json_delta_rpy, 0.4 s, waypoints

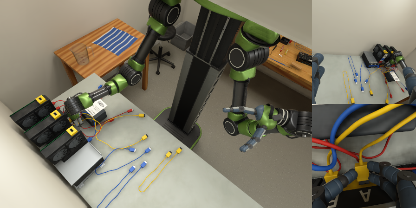R 672 -339 915, 11 8 -99, 3 100 8, 15, tips 0 -19 143, 12 13 145, -12 14 146. L 367 351 1346, 81 -50 -29, -40 -85 34, 126, tips 0 75 145, 12 -74 147, -12 -74 147. Base. Camera 810 293 1934, -46 -31 -83, -64 76 7

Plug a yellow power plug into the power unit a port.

{"right": {"position": {"x": 15.0, "y": 0.1, "z": -3.6}, "rotation": {"roll": 0.2, "pitch": -0.2, "yaw": 0.0}, "grip": 0.00, "thumb": {"thumb_x": 0.0, "thumb_y": 31.2, "thumb_z": -16.5}, "index": {"index_x": 0.0, "index_y": -23.2, "index_z": -11.1}, "middle": {"middle_x": 0.0, "middle_y": -26.2, "middle_z": -13.1}}, "left": {"position": {"x": -0.5, "y": 0.0, "z": 0.1}}}
